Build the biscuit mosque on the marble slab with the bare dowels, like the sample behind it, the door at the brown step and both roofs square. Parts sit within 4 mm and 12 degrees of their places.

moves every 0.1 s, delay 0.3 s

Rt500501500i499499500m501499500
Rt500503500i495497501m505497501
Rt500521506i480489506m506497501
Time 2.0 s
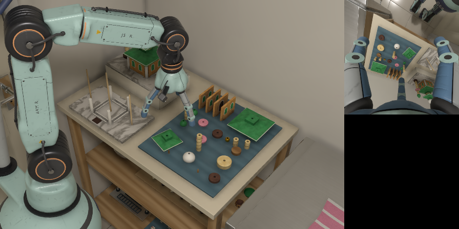C543 R499714486500600500431500572142t500418647i571541647m429541647e418634461

Rt500531507i480488505m506497501
Rt500531505i482490503m506497500
Rt500531501i489494500m506496500
Rt500531498i491495499m506496500
Rt500530495i492495499m507496500
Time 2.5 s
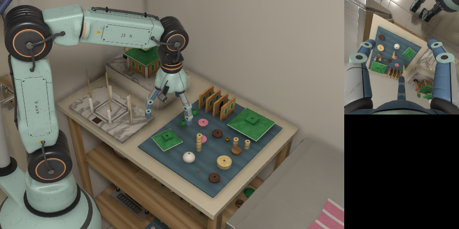C543 R499714486500600500431500572112t500442653i553531652m436537648e418634461

Rt500524493i492496498m507496499
Rt500514495i493496498m506497499
Ri494497498m504498499
Ri494497497
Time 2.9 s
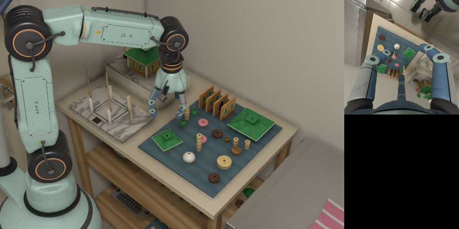C543 R499714486500600500431500572072t500480650i542524651m444532648e418634461

hold
hold
B504497500
B514490500
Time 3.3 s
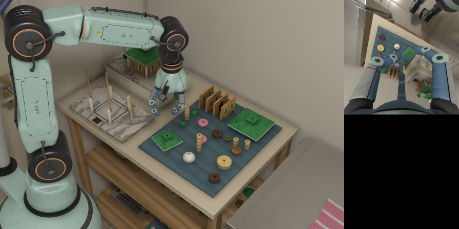C543 R499714486500600500431500572056t500490647i534520648m449529647e418634461

B526482500
B533477500
B532478500
B523485500
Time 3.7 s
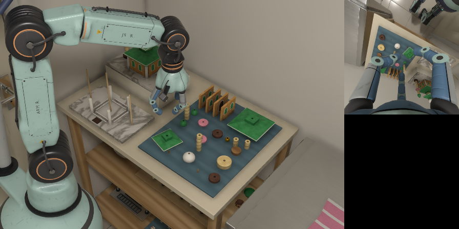C543 R502713486500600500431500572054t500490647i532519647m449529647e424634462

hold
hold
hold
hold
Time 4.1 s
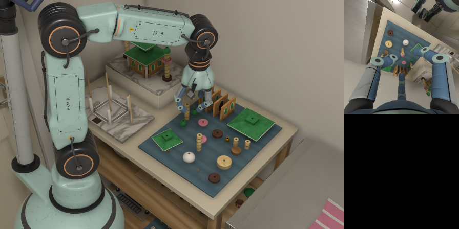C543 R519714489499600500431499572054t500490647i532519647m449529647e437634465

hold
hold
hold
hold
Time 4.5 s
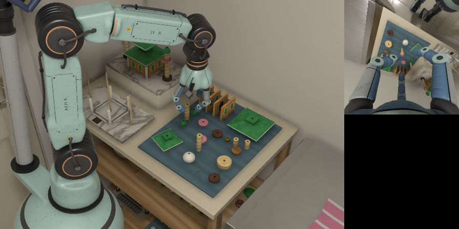C543 R516714489500600500431500572054t500490647i532519647m449529647e436634464

hold
R501503500
R501515500500499501500
R503530499499497502500
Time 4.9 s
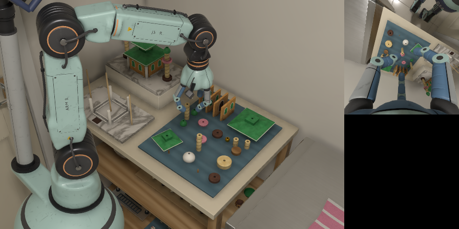C543 R516714489500600500431500572054t500490647i532519647m449529647e436634464

R507544498496491506500
R510551497494486510500
R515553496494482512500
R519551494495481513500
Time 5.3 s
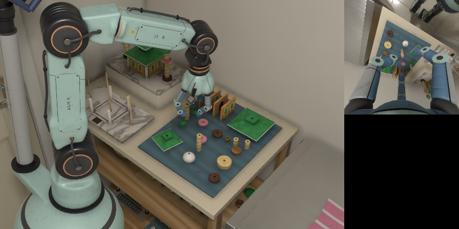C543 R518723489497600499428499569054t500490647i532519647m449529647e443635467

R523549492495481515500
R526548490496480516500
R528548489497481516500
R527548490498482516500
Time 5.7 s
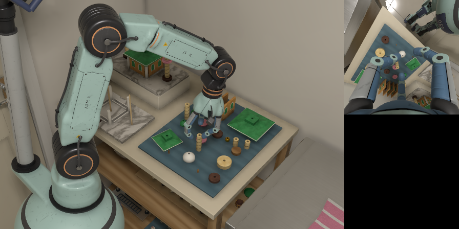C543 R524745486479597487413488548054t500490647i532519647m449529647e469643475

R520548493499484514500
R513546495500487512500
R507538497500493507500
R503530499500497502500
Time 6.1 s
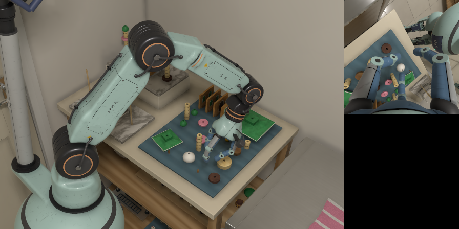C543 R535766481461589475409466524054t500490647i532519647m449529647e494662481

R500516500
hold
hold
hold
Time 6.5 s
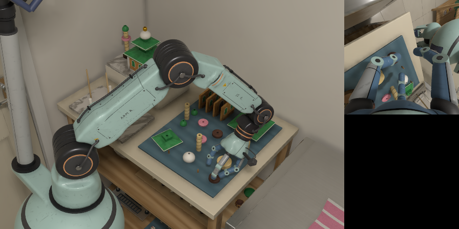C543 R538781480455585471411458515054t500490647i532519647m449529647e502672483

R500510499
R501518499
R501519499
R500514500
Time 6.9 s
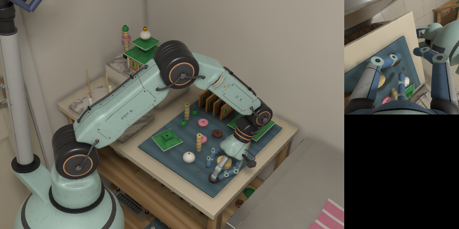C543 R538781480456585471410458515054t500490647i532519647m449529647e503672483

R500507500500500500500
R500502500
Rm500499500
Rm500498500
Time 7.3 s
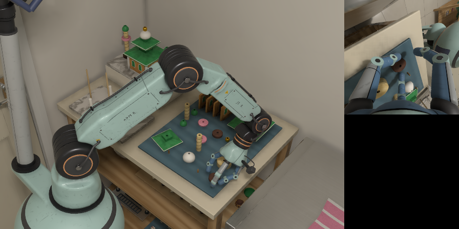C543 R538789480455585471410458515054t500490647i532519647m450530647e505676484

Rm508494500
Rm517489499
hold
hold
Rt500500501
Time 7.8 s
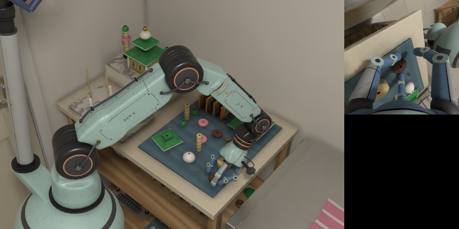C543 R538789480455585471411458515049t500490646i532519647m456525647e505676484

hold
hold
hold
Rt500499499
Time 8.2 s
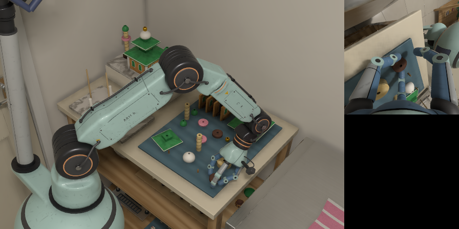C543 R538789480455585471410458515045t500490647i532519647m461522646e505676484

hold
hold
hold
hold
R494487505
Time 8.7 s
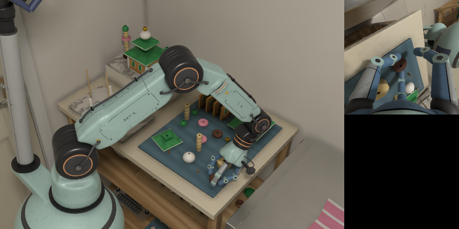C543 R538789480455585471410458515046t500490646i532519647m461522646e505676484

R487474512500499500500
R477468520500498500500t500503500
R470468526500497500500t500505500
R466469529500497500500t500507499
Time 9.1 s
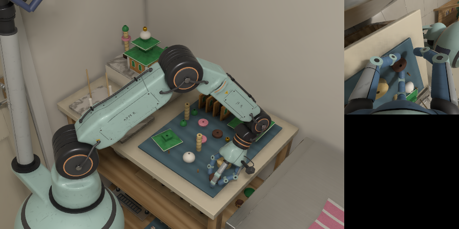C543 R536785481456585471410458515046t500488647i532519647m462522646e502672484

R465470530500497500500t500508497
R464472530500496500500t500508496
R463474531500496501500t500506495
R463476532500497501500
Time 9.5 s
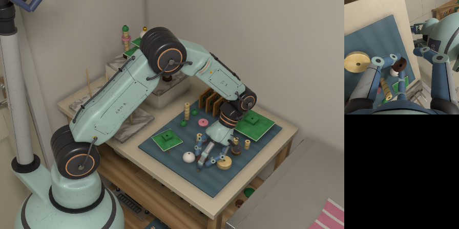C543 R523772493458585469409459511045t500490648i532519647m461523646e488660488

R464476532501496501500
R463477533501496501500
R463478533500496501500
R463479533500496500500
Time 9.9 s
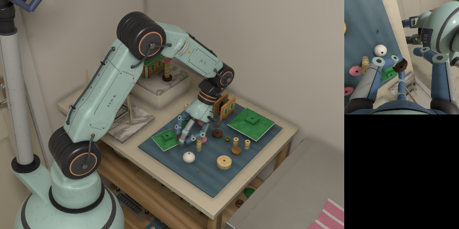C543 R508760506460585467409459505044t500494644i532519647m460524647e475652491

R462481533500496500500
R461482534500496501500
R462482535500496501500
R462483535500497501500
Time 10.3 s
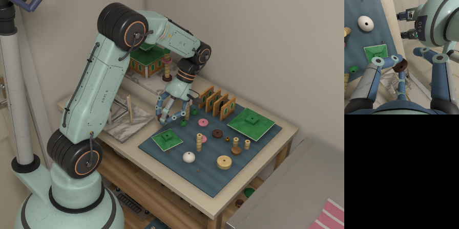C543 R491751521463586464408460499044t500494644i532519647m460524647e464647493

R462485534500496501500
R461487535501496501500
R461488535501496501500
R461488536500496501500
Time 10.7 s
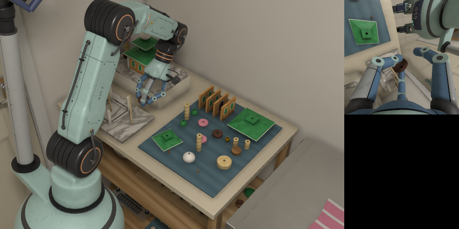C543 R475743536465585461409459493044t500494644i532519647m460524647e457647497

R460490536500496501500
R460492536500496501500
R461494536500497501500
R461496536500497501500
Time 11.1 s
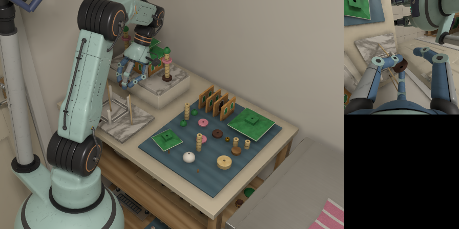C543 R458738551467585459410459487044t500494644i532519647m460524647e452649504

R460499536500496501500
R460503537500496501500
R461507536500497501500
R464513533500498501500
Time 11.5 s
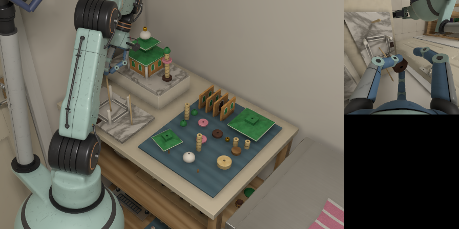C543 R441735567470585457411459481044t500494644i532519647m460524647e446656516

R469518529500498501500
R479522520500498500500
R489522511501499500500
R496513504
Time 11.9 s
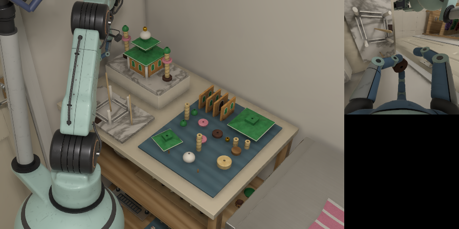C543 R425739583471584454412458477044t500494644i532519647m460524647e439668529

R499504501
hold
hold
R505502500502500502500
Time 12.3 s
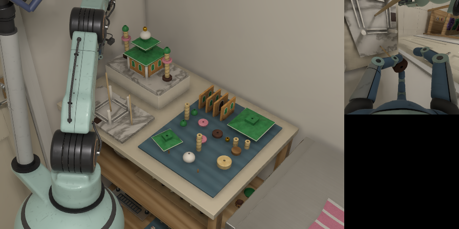C543 R420746587472584454413458476044t500494644i532519647m460524647e437671532

R510505500505500503500
R508507500
R502508500
R499510501
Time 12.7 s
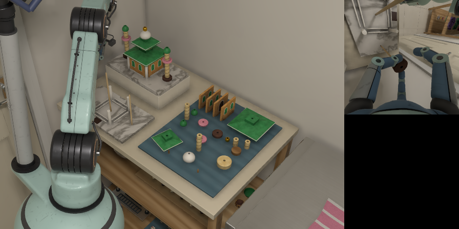C543 R422747587470585457414457474044t500494644i532519647m460524647e439670531

R500512501
R501523500
R500534500
R500540500
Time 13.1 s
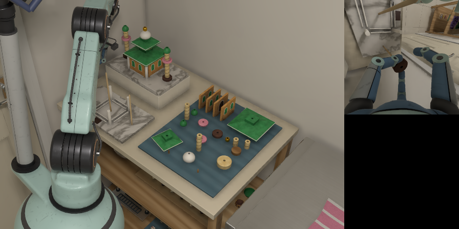C543 R422752588470586458414457474044t500494644i532519647m460524647e439671532

R500540500
R500540500
R500540499
R500539500
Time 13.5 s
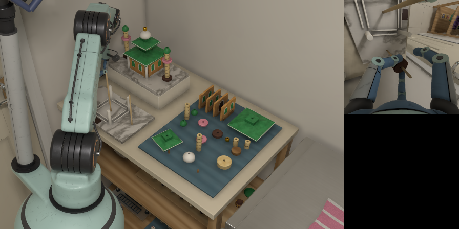C543 R423768588470586458414457474044t500494644i532519647m460524647e440677536

R500537500
R500525500
R500510500
hold
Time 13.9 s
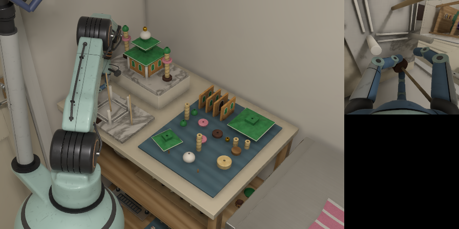C543 R422785588470585458414457474044t500494644i532519647m460524647e440686541

hold
hold
Rt500492505m486508500
Rt500488507m480512498
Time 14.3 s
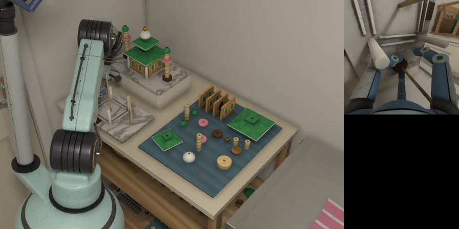C543 R422787588470586458414457474044t500494644i532519647m459524647e440687541

Rt500485508m480512498
Rt500492504m493504499
Rt500493502m504497501
Rt500494500m508495501
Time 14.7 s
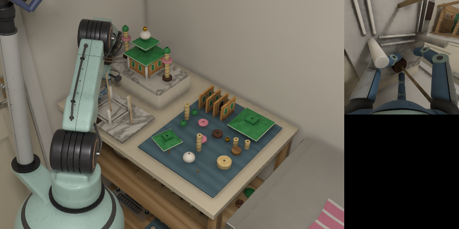C543 R422787588470586458414457474060t500490648i532519647m443533646e440687541

Rt500494499m507496501
Rt500495498
Rt500498498
Rt500501500
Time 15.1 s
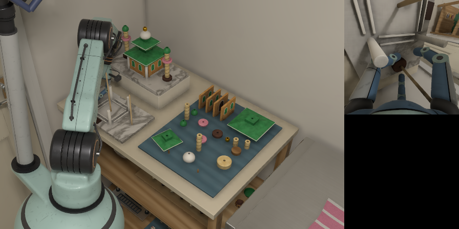C543 R422787588470586458414457474057t500488647i532519647m448530646e440687541

Rt500504502
Rt500509502
Rt500511501
R502500499t500505501
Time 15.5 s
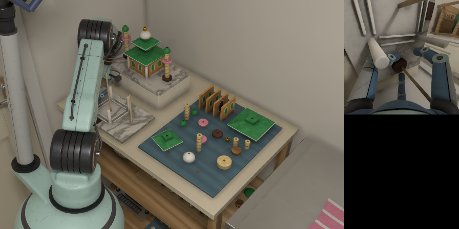C543 R423787588470586458414457474056t500489646i532519647m449530647e440687541

R504496498t500497500
R503480499t500491499
R501464500t500494499
R500454499m499500500
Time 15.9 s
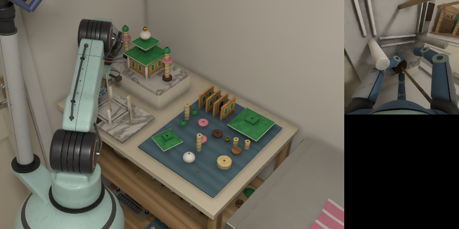C543 R423787587470586458414457474051t500496647i532519647m449530647e440686541

R500448499
R500447500
R502447500
R510451495500504499500
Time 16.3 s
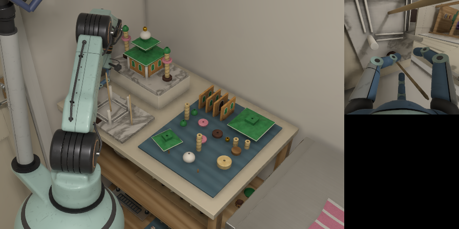C543 R424768587470586459414457474055t500490646i532519647m449530647e440676535

R520456489500509498500
R532466483501512498500
R542480479501513498500
R547491477501513497500
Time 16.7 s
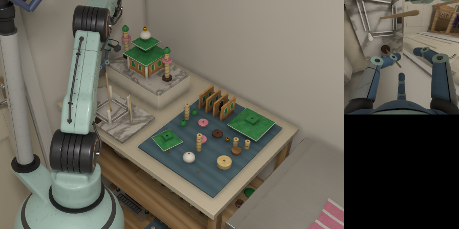C543 R428746585469587461411459479055t500490646i532519647m448530647e442666527

R548498477501514497500
R548503477501515498500
R549507477501515498500
R548510478501515498500
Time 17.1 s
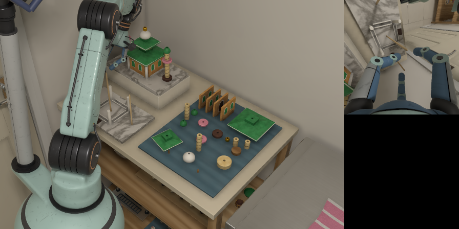C543 R447741575465589470407462497055t500490646i532519647m448530647e451656515

R548511478500516499500
R547513479500516499500
R547515479500516499500
R546515479500516500500
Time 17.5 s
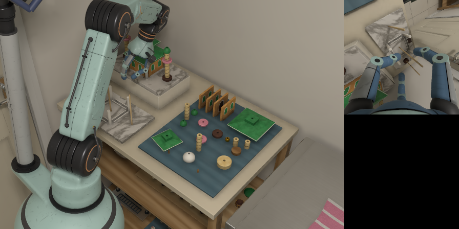C543 R468745565460590480409463519055t500490646i532519647m448530647e459653507

R546516479500516500500
R546518479500516500500
R546518480500516501500
R546519480500515502500
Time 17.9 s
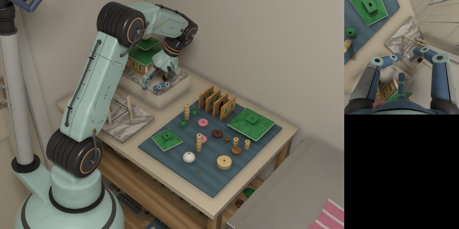C543 R488751556456589491417463541055t500490646i532519647m448530647e468654502

R546520480499515502500
R546521481499515502500
R545522481499515502500
R544523481499514503500
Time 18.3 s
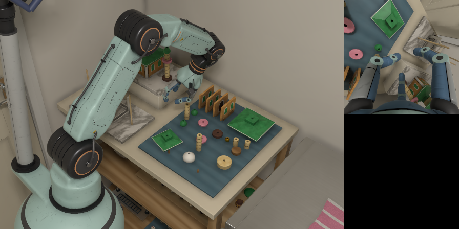C543 R508760547452588502430461559055t500490646i532519647m448530647e481660500

R543524482499513503500
R541525483500511502500
R536525485500509502500
R527523489499506501500
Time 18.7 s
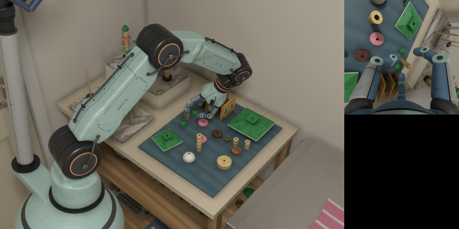C543 R528770539449586511446459574055t500490646i532519647m448530647e495671497

R518520493
R508512497
R502503499
hold
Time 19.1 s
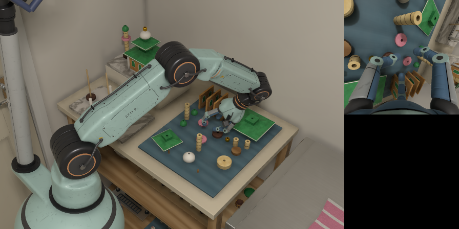C543 R540779534449585515454458578055t500490646i532519647m448530647e504682495

hold
R499510499
R499519497
R500520497
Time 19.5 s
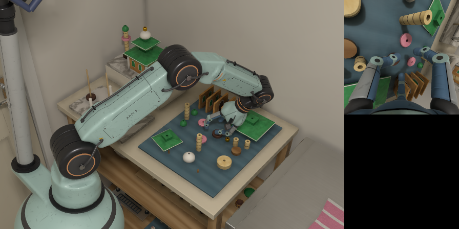C543 R541780534449585515454458578055t500490646i532519647m448530647e505683495

R500515499
R500508500
hold
hold
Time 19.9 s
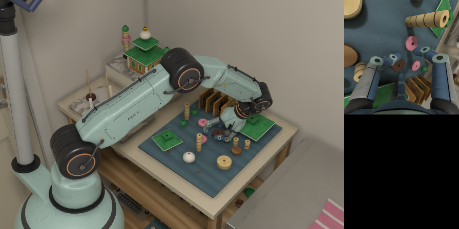C543 R540788533449585515454458578055t500490646i532519647m448530647e507686495

R500501500m509495500
R500501500500500501500m520489499
Rm519489499
R500500500
Rt500501500m508495499
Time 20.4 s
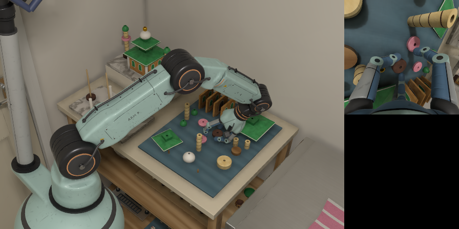C543 R540789533449585515454458578053t500490646i532519647m452528647e507687495

Rt500503500
Rt500504500
Rt500505500
Rt500505499
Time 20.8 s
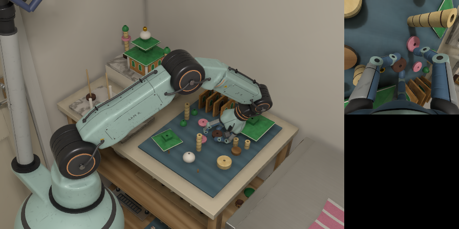C543 R540788533449584515454458578046t500489647i532519647m462523647e507687495

Rt500505497
hold
hold
R491488502
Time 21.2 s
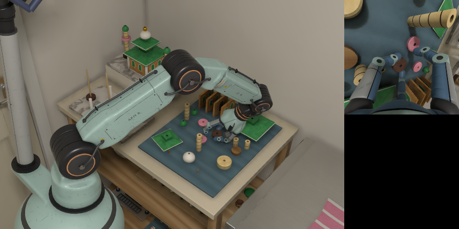C543 R540788533449584515454458578045t500491648i532519647m462523647e507687495

R481476504
R470469506
R460468507
R456469507
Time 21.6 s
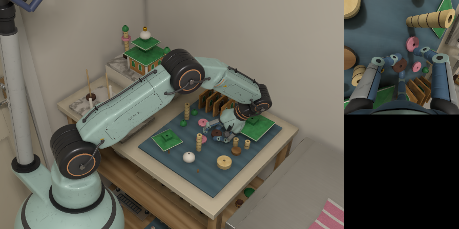C543 R538785533449584515454458578045t500491647i532519647m461524647e504682495

R455471508
R454471508
R453472508
R453473508
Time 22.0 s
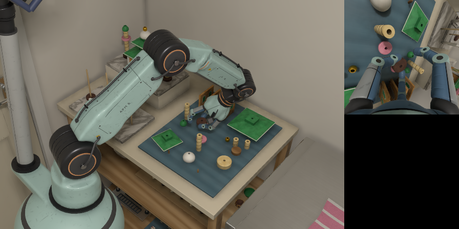C543 R521772536449585515454458578045t500491647i532519647m461524647e490665495

R453474509
R452475509
R452476508
R452478508
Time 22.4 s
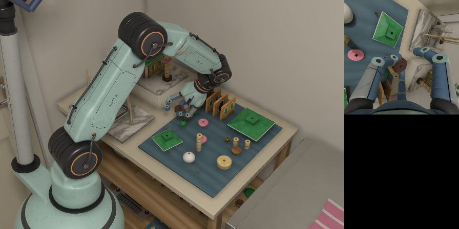C543 R500760540449585515454458578045t500491647i532519647m461524647e475652492

R451479509
R453482508
R456486508
R464494506
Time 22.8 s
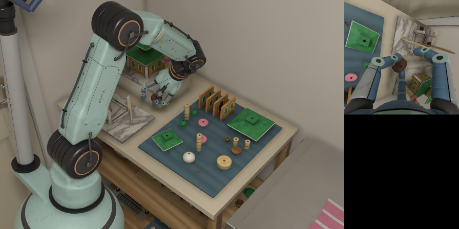C543 R479750544449585515454458578045t500491647i532519647m461524647e460643487

R474500505
R487502503
hold
R500500500
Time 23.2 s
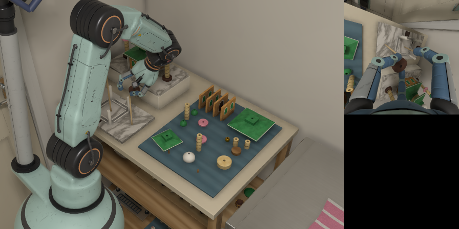C543 R461746547449585515454458578045t500491647i532519647m461524647e452640483

hold
R500501500
R501506499500499499500
R502510499499499498500
